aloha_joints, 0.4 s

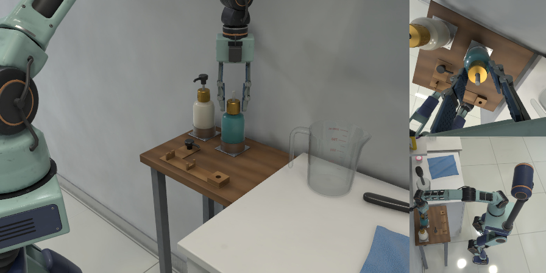R joints -41 48 -38 77 31 65 -62, 590 186 144, 0 0 -100, 87 -49 -1, 46. Torso joints 353. Camera 74 -689 558, 39 80 -45, 90 -45 -2
[-0.712, 0.846, -0.664, 1.343, 0.539, 1.137, -1.076, 0.33, 0.353]

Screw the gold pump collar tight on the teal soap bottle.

[-0.608, 0.799, -0.474, 1.336, 0.377, 1.101, -1.869, 0.33, 0.353]
